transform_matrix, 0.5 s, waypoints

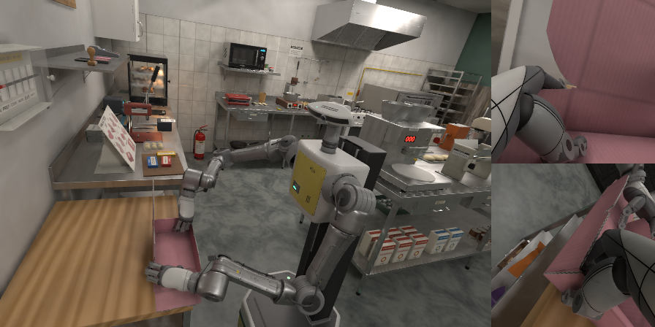R 624 -128 23, 34 -21 -92, -1 97 -22, 4, tips 17 41 133, 24 61 134, 6 61 133, -11 59 130. L 713 93 24, 36 -81 -47, -89 -16 -42, 43, tips 15 -28 132, 25 -88 135, 7 -86 135, -11 -80 131. Base. Camera 731 831 785, -33 -85 -40, -94 31 13
right matrix: -0.939 -0.012 0.342 0.624 -0.088 0.974 -0.206 -0.128 -0.331 -0.224 -0.917 0.023; gripper: 0.004; thumb: 0.017 0.041 0.133; index: 0.024 0.061 0.134; middle: 0.006 0.061 0.133; ring: -0.011 0.059 0.130
left matrix: -0.262 -0.894 0.363 0.713 -0.571 -0.160 -0.805 0.093 0.778 -0.418 -0.469 0.024; gripper: 0.043; thumb: 0.015 -0.028 0.132; index: 0.025 -0.088 0.135; middle: 0.007 -0.086 0.135; ring: -0.011 -0.080 0.131
base: 0.000 0.000 0.000

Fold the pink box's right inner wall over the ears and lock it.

right matrix: -0.940 -0.015 0.341 0.626 -0.090 0.974 -0.207 -0.128 -0.329 -0.225 -0.917 0.025; gripper: 0.000; thumb: 0.020 0.072 0.118; index: 0.022 0.046 0.128; middle: 0.006 0.056 0.131; ring: -0.011 0.057 0.129
left matrix: -0.264 -0.892 0.367 0.715 -0.583 -0.155 -0.797 0.092 0.768 -0.424 -0.479 0.006; gripper: 0.056; thumb: 0.012 -0.013 0.134; index: 0.025 -0.085 0.136
